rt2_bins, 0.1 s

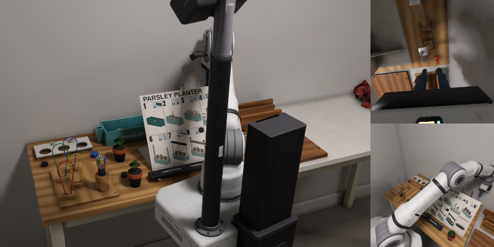R 647 -369 193, 0 0 -100, 98 -21 0, 26. Base. Camera -875 784 984, 74 -49 -46, -55 -84 3

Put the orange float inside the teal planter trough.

0 131 125 115 129 129 131 196 128 128 128
